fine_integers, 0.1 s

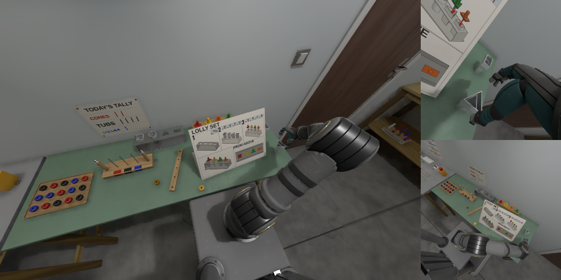R 353 -369 147, 0 0 -100, 98 -18 0, 69, tips 13 -2 104, 18 80 105, 4 80 105. Base. Camera 11 135 757, 58 -15 -80, -26 -97 0
35336,-36904,14714,-24118,-20129,-47,6897,1272,-167,10447,1759,7982,10519,359,7999,10492,0,0,0

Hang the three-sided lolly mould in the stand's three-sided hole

35328,-36923,14727,-24130,-20146,-29,6895,1278,-159,10450,1753,8024,10504,363,8016,10492,-12,-1660,-6
